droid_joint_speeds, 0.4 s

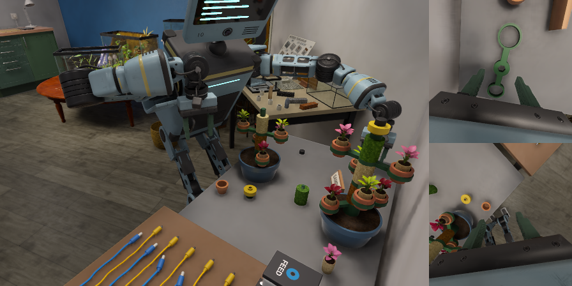R joints 152 61 -97 129 113 -96 -94, 382 -257 988, 1 0 -100, -32 -95 0, 63. L joints 128 38 -121 55 -70 70 -58, 648 401 771, 0 1 -100, -94 -33 0, 64. Torso joints 331. Base. Camera 1002 -637 1373, -71 50 -50, 59 81 -2

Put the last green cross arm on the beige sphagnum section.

[0.00, 0.00, 0.00, 0.00, 0.00, 0.00, 0.00, 0.43, -0.18, -0.03, 0.02, -0.08, -0.02, -0.14, -0.02, 0.41, 0.000, 0.000, 0.000, 0.000]
